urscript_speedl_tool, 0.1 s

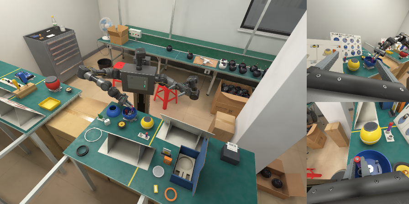R -150 1010 1005, 75 64 -17, -23 0 -97, 16. L 230 844 1038, -81 7 -59, -59 2 81, 110. Base. Camera 1140, 4 68 73, 100 -5 0

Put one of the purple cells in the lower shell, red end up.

speedl(in_tool([-0.012, 0.001, 0.020, -0.02, 0.03, -0.02]), a=5) # right
rq_move(254) # right
speedl(in_tool([0.000, 0.000, 0.000, 0.00, 0.00, 0.00]), a=5) # left
rq_move(0) # left
set_base([0.000, 0.000, 0.00])
